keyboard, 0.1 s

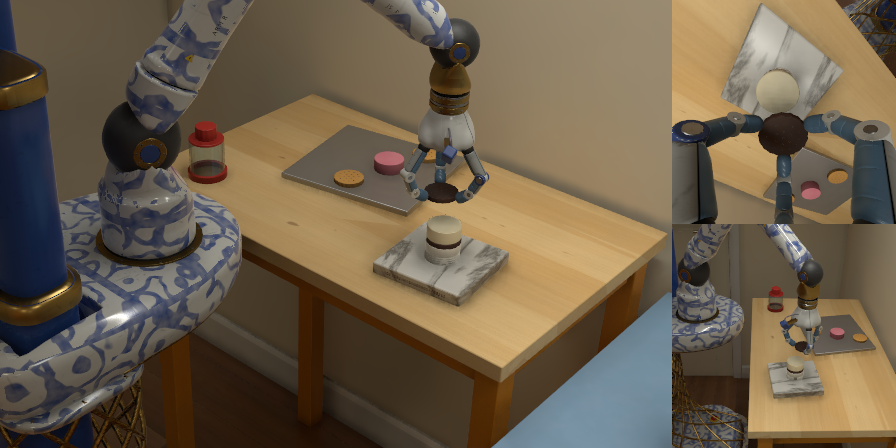R 184 866 1540, -1 100 1, -84 -1 54, 50, tips 0 -34 137, 29 16 137, -28 16 137. Base. Camera 983, 1 52 86, 100 -2 0

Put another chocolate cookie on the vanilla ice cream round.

> d2 s10 q1 x15
